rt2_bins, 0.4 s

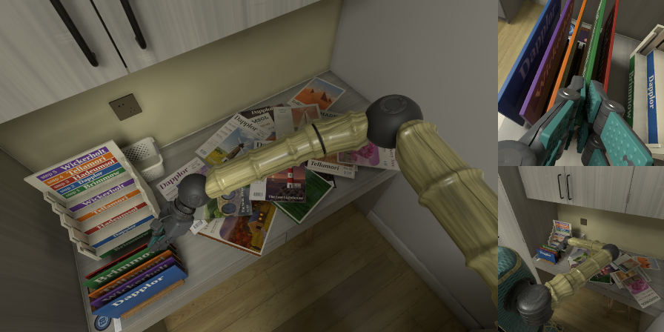R 702 236 161, -3 70 -71, 100 5 0, 4. Base. Camera 340 66 909, 52 -20 -83, -46 -89 -7

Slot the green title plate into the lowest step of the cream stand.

0 128 128 178 128 128 128 255 128 128 128
